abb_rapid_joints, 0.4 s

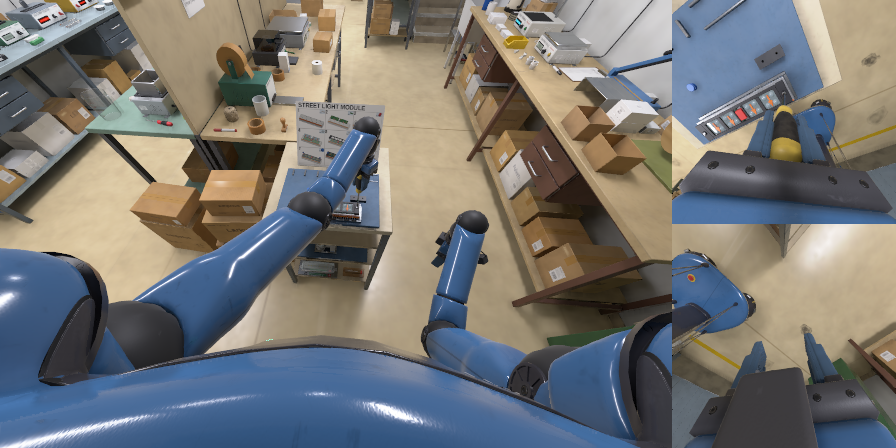R joints 17 9 101 0 -111 -73, 466 -337 98, 0 0 -100, 83 -56 0, 56. L joints -22 58 41 0 -99 164, 677 -28 221, 0 0 -100, -62 -79 0, 30. Torso joints 833. Base. Camera 99 7 845, 53 5 -84, 9 -100 0
T_ROB_R: MoveAbsJ [17.4,9.2,101.4,-0.1,-110.6,-73.3], vmax, fine, tool0;
T_ROB_R: g_MoveTo 56.3;
T_ROB_L: MoveAbsJ [-22.2,57.5,41.0,0.2,-98.7,164.2], vmax, fine, tool0;
T_ROB_L: g_MoveTo 29.6;
Set_torso [833.1];
Set_base [0.0,0.0,0.0];

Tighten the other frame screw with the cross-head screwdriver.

T_ROB_R: MoveAbsJ [17.3,9.3,101.1,-0.1,-110.5,-73.3], vmax, fine, tool0;
T_ROB_L: MoveAbsJ [-22.3,58.2,38.8,-0.3,-97.3,121.7], vmax, fine, tool0;
T_ROB_L: g_MoveTo 0.8;
Set_base [-0.1,0.0,0.0];
